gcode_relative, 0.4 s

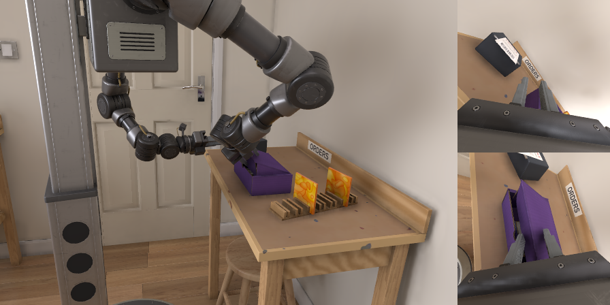R 430 26 898, 65 47 -61, 73 -13 67, 38. L 404 229 904, 100 1 3, -1 -74 67, 24. Base. Camera -64 -917 1260, 38 87 -31, 92 -39 4

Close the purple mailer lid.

T1 G91 G1 X-2.1 Y0.7 Z4.3 A2.7 B14.5 C0.3 S40.0
T2 G91 G1 X20.3 Y43.0 Z-3.4 A-22.2 B1.7 C3.8 S24.0
